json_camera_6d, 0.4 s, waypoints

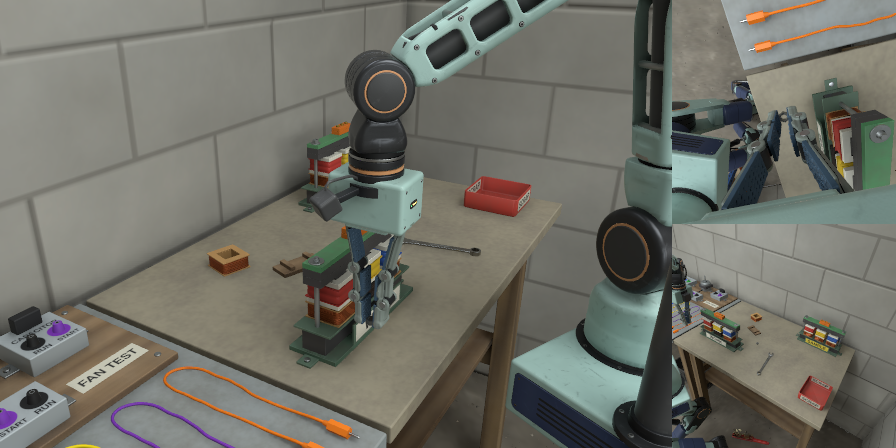R 45 106 777, 0 91 42, -87 -21 45, 12. Base. Camera 530, 0 -91 -40
{"arm": {"position": [0.045, 0.106, 0.777], "rotation": [-0.497, 0.361, -0.789, -0.868, -0.208, 0.452], "gripper": 0.012}, "base": [0.000, 0.000, 0.000]}

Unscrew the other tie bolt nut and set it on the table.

{"arm": {"position": [0.050, 0.181, 0.805], "rotation": [-0.505, 0.353, -0.788, -0.863, -0.210, 0.459], "gripper": 0.000}, "base": [0.000, 0.000, 0.000]}
